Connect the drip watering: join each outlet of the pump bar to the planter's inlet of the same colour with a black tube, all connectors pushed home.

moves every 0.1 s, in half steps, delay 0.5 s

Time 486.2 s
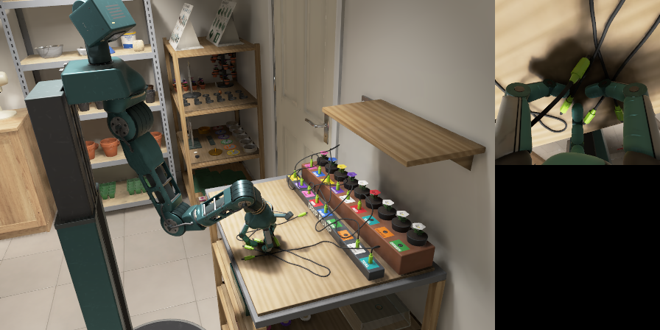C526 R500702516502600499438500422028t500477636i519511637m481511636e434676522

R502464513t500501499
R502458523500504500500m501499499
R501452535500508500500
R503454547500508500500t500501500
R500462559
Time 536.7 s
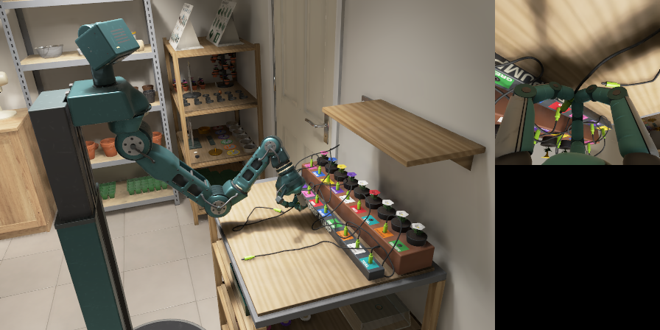C526 R530685549516595527444486581003t500485636i503502636m490505635e464673540

R517482487553538502500t500506497
R517484489552538506500
R515486489551538508500
R517488489549538508500
R516490491551536510500
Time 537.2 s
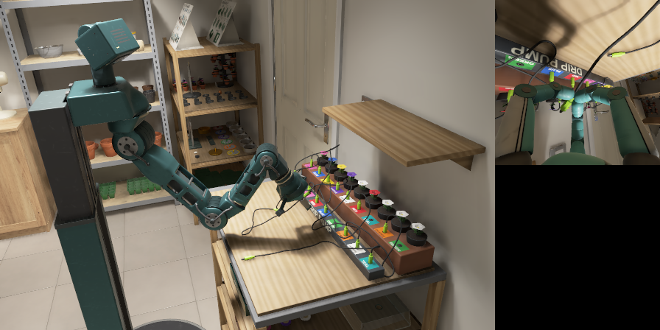C526 R535673542533571562451456576003t500485637i503502636m491505635e463674525

R514492491551536512500
R516492491551536512500
R518492491553534513500
R518494493552532515500
R516496493552530517500
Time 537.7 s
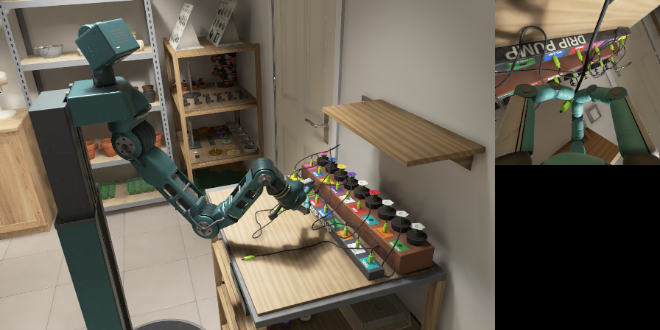C526 R540668539556539573479421558003t500485637i503502637m491505635e458678519

R516498491553530519500
R518500489553530519500
R520498492554530517500
R522500494553528519500
R522502494555526519500
